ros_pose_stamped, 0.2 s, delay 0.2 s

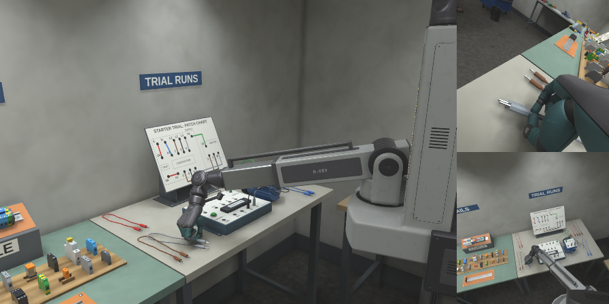R 651 186 10, -17 3 -98, 16 99 0, 0, tips 18 41 103, 20 54 103, 7 33 77, -8 29 70, -16 30 61. Base. Camera 34 1213 667, 41 -88 -26, -91 -42 -1
pose: {position: {x: 0.6514, y: 0.1857, z: 0.0098}, orientation: {x: -0.082, y: -0.993, z: -0.009, w: 0.088}}
gripper: {position: 0.0000}
thumb: {thumb_x: 0.0180, thumb_y: 0.0413, thumb_z: 0.1028}
index: {index_x: 0.0198, index_y: 0.0542, index_z: 0.1026}
middle: {middle_x: 0.0066, middle_y: 0.0326, middle_z: 0.0773}
ring: {ring_x: -0.0077, ring_y: 0.0291, ring_z: 0.0696}
little: {little_x: -0.0163, little_y: 0.0298, little_z: 0.0606}
base: {forward: 0.0000, left: 0.0000, turn_left: 0.000}

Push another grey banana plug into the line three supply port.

pose: {position: {x: 0.6514, y: 0.1856, z: 0.0204}, orientation: {x: -0.082, y: -0.993, z: -0.009, w: 0.089}}
thumb: {thumb_x: 0.0181, thumb_y: 0.0434, thumb_z: 0.1027}
index: {index_x: 0.0199, index_y: 0.0521, index_z: 0.1014}
middle: {middle_x: 0.0067, middle_y: 0.0333, middle_z: 0.0761}
ring: {ring_x: -0.0087, ring_y: 0.0291, ring_z: 0.0666}
little: {little_x: -0.0164, little_y: 0.0311, little_z: 0.0616}
base: {forward: 0.0001, left: 0.0000, turn_left: 0.000}
